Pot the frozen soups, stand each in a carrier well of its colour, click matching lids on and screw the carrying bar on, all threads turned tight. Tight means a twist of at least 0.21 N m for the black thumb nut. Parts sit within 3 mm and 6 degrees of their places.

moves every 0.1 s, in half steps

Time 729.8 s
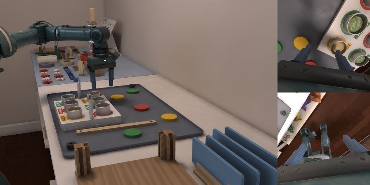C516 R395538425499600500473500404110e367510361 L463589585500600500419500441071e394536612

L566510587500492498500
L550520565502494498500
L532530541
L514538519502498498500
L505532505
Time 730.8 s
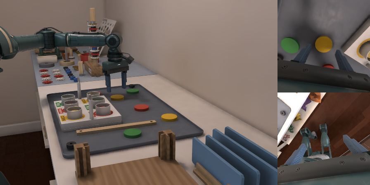C516 R395538425499600500473500404110e367510361 L474597601501600501422501437071e400542609

L500520498
L500534498
L500540498
L500534498
L500522500
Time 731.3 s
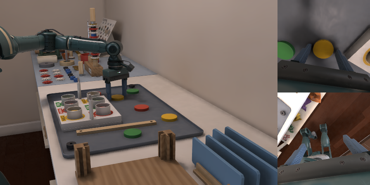C516 R395538425499600500473500404110e367510361 L475606600501600501422501437071e401544609

L500512500
hold
hold
L500500500500500500480
hold
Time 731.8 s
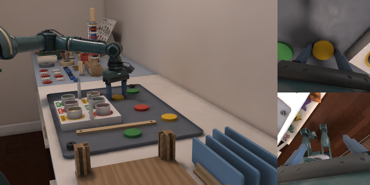C516 R395538425499600500473500404110e367510361 L475607600501600501422501437063e401544609

hold
hold
hold
L500498500500500500492
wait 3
L500482500
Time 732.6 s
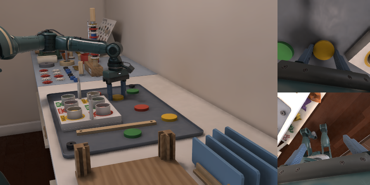C516 R395538425499600500473500404110e367510361 L474607600501600501422501437059e401544609

L495460493
L481438476
L462426455
L446428436
L435442421
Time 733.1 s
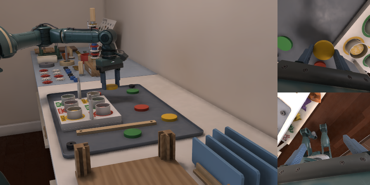C516 R395538425499600500473499404110e368510361 L467591591501600501422502437059e395537611

L433458419e474480509
L438472424
L455488444
L472500466
L489504483498500502500
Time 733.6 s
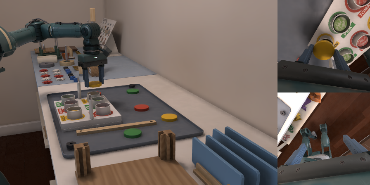C516 R395538425499600500473499404110e368510361 L453585574501600501423502437059e389533613

hold
hold
hold
L495512503489500492500
L491522506477500481500
